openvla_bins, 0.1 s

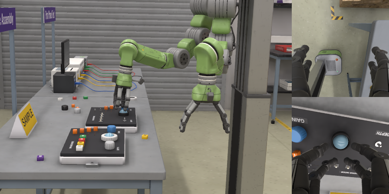R -115 40 1936, -16 97 17, 23 20 -95, 45, tips 19 -31 147, 18 30 146, -18 15 147, -18 -14 146. L 195 102 1450, -2 98 21, -100 -2 -1, 126, tips 18 74 147, 18 -74 147, -18 -74 147, -18 74 147. Base. Camera 518, 2 -98 -20

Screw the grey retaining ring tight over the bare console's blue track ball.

129 120 141 129 116 124 149 128 124 128 128 131 128 128 132 128 128 124 128 128 128 128 128 128 128 255 128 128 128 128 128 128 128 128 128 128 128 128 128 128 128
